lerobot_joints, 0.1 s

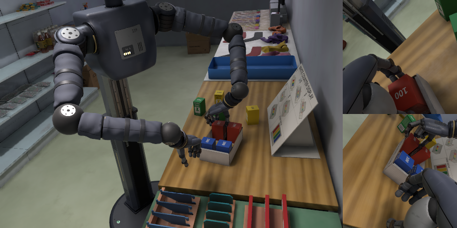R joints 59 33 -89 85 104 -52 -76, 454 -53 131, 5 7 -100, -36 93 5, 39, tips 15 19 124, 21 74 125, 4 74 125, -12 74 122, -21 38 54. L joints 61 50 -103 92 -76 74 56, 336 259 87, -2 1 -100, 93 36 -1, 58, tips 15 -9 125, 24 -82 126, 7 -82 126, -10 -43 56, -22 -41 51. Torso joints 870. Base. Camera 1106 -624 825, -68 54 -49, 67 74 -12
{"right_j1.pos": 58.8, "right_j2.pos": 33.4, "right_j3.pos": -88.7, "right_j4.pos": 85.2, "right_j5.pos": 103.9, "right_j6.pos": -51.8, "right_j7.pos": -76.1, "right_grip.pos": 41, "right_thumb_x.pos": 14.9, "right_thumb_y.pos": 19.3, "right_thumb_z.pos": 124.4, "right_index_x.pos": 20.7, "right_index_y.pos": 73.9, "right_index_z.pos": 125.3, "right_middle_x.pos": 4.1, "right_middle_y.pos": 73.5, "right_middle_z.pos": 125.3, "right_ring_x.pos": -11.9, "right_ring_y.pos": 74.0, "right_ring_z.pos": 121.7, "right_little_x.pos": -21.1, "right_little_y.pos": 37.6, "right_little_z.pos": 54.4, "left_j1.pos": 61.2, "left_j2.pos": 50.3, "left_j3.pos": -103.1, "left_j4.pos": 91.7, "left_j5.pos": -75.8, "left_j6.pos": 74.4, "left_j7.pos": 56.1, "left_grip.pos": 60, "left_thumb_x.pos": 15.0, "left_thumb_y.pos": -8.9, "left_thumb_z.pos": 124.5, "left_index_x.pos": 24.3, "left_index_y.pos": -81.9, "left_index_z.pos": 125.9, "left_middle_x.pos": 6.6, "left_middle_y.pos": -82.0, "left_middle_z.pos": 125.7, "left_ring_x.pos": -10.1, "left_ring_y.pos": -43.0, "left_ring_z.pos": 55.9, "left_little_x.pos": -21.8, "left_little_y.pos": -41.4, "left_little_z.pos": 51.1, "t1.pos": 869.9, "forward.pos": 0.0, "left.pos": 0.0, "turn_left.pos": 0.0}

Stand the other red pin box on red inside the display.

{"right_j1.pos": 58.9, "right_j2.pos": 33.4, "right_j3.pos": -88.7, "right_j4.pos": 85.3, "right_j5.pos": 103.9, "right_j6.pos": -51.8, "right_j7.pos": -76.1, "right_grip.pos": 41, "right_thumb_x.pos": 14.8, "right_thumb_y.pos": 18.7, "right_thumb_z.pos": 124.4, "right_index_x.pos": 20.7, "right_index_y.pos": 74.2, "right_index_z.pos": 125.3, "right_middle_x.pos": 4.2, "right_middle_y.pos": 73.5, "right_middle_z.pos": 125.4, "right_ring_x.pos": -12.0, "right_ring_y.pos": 73.7, "right_ring_z.pos": 121.8, "right_little_x.pos": -21.1, "right_little_y.pos": 37.6, "right_little_z.pos": 54.3, "left_j1.pos": 63.1, "left_j2.pos": 51.5, "left_j3.pos": -103.4, "left_j4.pos": 94.0, "left_j5.pos": -75.2, "left_j6.pos": 75.2, "left_j7.pos": 57.3, "left_grip.pos": 67, "left_thumb_x.pos": 15.0, "left_thumb_y.pos": -6.6, "left_thumb_z.pos": 124.5, "left_index_x.pos": 24.3, "left_index_y.pos": -85.7, "left_index_z.pos": 125.9, "left_middle_x.pos": 6.6, "left_middle_y.pos": -84.9, "left_middle_z.pos": 125.7, "left_ring_x.pos": -10.0, "left_ring_y.pos": -40.9, "left_ring_z.pos": 60.0, "left_little_x.pos": -20.8, "left_little_y.pos": -38.8, "left_little_z.pos": 55.2, "t1.pos": 869.8, "forward.pos": 0.0, "left.pos": 0.0, "turn_left.pos": 0.0}
